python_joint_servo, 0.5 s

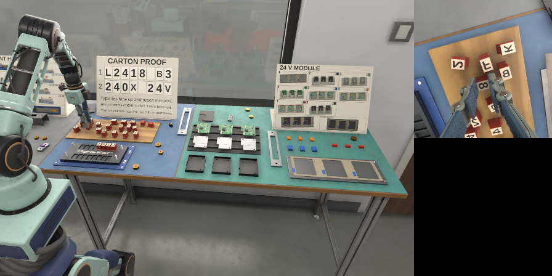R joints 5 49 24 86 -24 50 -63, 586 109 36, 1 0 -100, 100 1 1, 20. Torso joints 336. Base. Camera -456 -591 746, 80 10 -59, 11 -99 -2
arm.servo_j([0.084, 0.853, 0.422, 1.504, -0.418, 0.870, -1.098])
arm.gripper.move(0.020)
torso.move(0.336)
base.move(0.000, 0.000, 0.000)

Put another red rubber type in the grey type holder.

arm.servo_j([0.105, 0.754, 0.439, 1.545, -0.394, 0.939, -1.109])
arm.gripper.move(0.011)
